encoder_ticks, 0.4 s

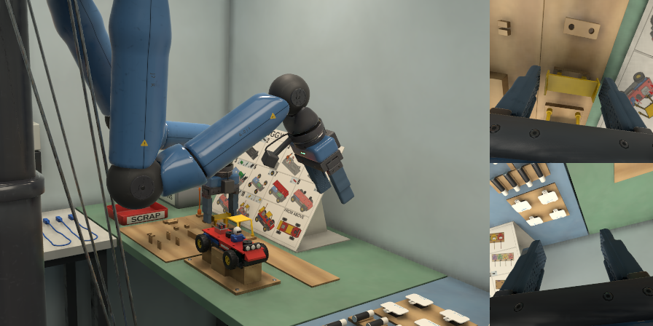R joints 11 -11 134 2 -93 -3, 439 -281 259, 50 -7 -87, 14 99 0, 68. L joints 8 19 62 0 -81 -98, 536 282 33, 0 0 -100, 100 0 0, 74. Torso joints 796. Base. Camera -414 -1189 595, 56 80 -23, 82 -57 2
2178,1920,3572,2067,994,2014,68,2141,2265,2750,2045,1129,932,74,796,0,0,2048

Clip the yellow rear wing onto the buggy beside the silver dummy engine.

2178,1920,3572,2067,994,2015,68,2141,2264,2752,2045,1127,932,34,796,0,0,2048
